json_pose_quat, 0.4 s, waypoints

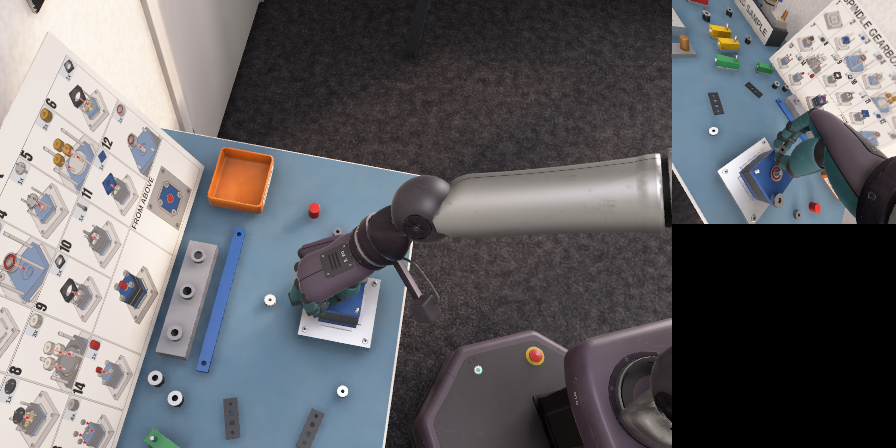R 490 -231 107, -1 -1 -100, 100 3 -1, 7, tips 15 36 124, 25 56 126, 6 59 125, -10 42 56, -22 42 51. Base. Camera 584 14 925, -15 -40 -91, -97 24 6
{"arm": {"position": [0.490, -0.231, 0.107], "rotation": [0.002, -0.695, -0.719, 0.008], "gripper": 0.007, "thumb": [0.015, 0.036, 0.124], "index": [0.025, 0.056, 0.126], "middle": [0.006, 0.059, 0.125], "ring": [-0.010, 0.042, 0.056], "little": [-0.022, 0.042, 0.051]}, "base": [0.000, 0.000, 0.000]}

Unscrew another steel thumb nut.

{"arm": {"position": [0.491, -0.234, 0.108], "rotation": [0.000, -0.243, -0.970, 0.000], "gripper": 0.000, "thumb": [0.015, 0.044, 0.122], "index": [0.023, 0.051, 0.124], "middle": [0.006, 0.055, 0.123]}}
